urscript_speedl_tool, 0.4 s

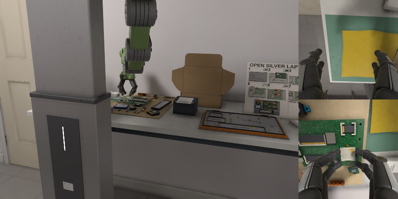R -135 373 1517, 0 100 0, -94 0 34, 35, tips 18 -26 147, 18 25 146, -18 25 146, -18 -25 146. L -477 285 1496, 0 100 0, 96 0 -29, 126, tips 18 74 147, 18 -74 147, -18 -74 147, -18 74 147. Base. Camera 1220, 0 26 96, 100 -1 0

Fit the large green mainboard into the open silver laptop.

speedl(in_tool([0.001, 0.000, 0.032, 0.00, 0.00, 0.00]), a=5) # right
rq_move(184) # right
set_thumb([0.000, 0.000, 0.000]) # right
set_index([0.000, 0.000, 0.000]) # right
set_middle([0.000, 0.000, 0.000]) # right
set_ring([0.000, 0.000, 0.000]) # right
speedl(in_tool([0.000, 0.000, 0.000, 0.00, 0.00, 0.00]), a=5) # left
rq_move(0) # left
set_thumb([0.000, 0.000, 0.000]) # left
set_index([0.000, 0.000, 0.000]) # left
set_middle([0.000, 0.000, 0.000]) # left
set_ring([0.000, 0.000, 0.000]) # left
set_base([0.000, 0.000, 0.000])
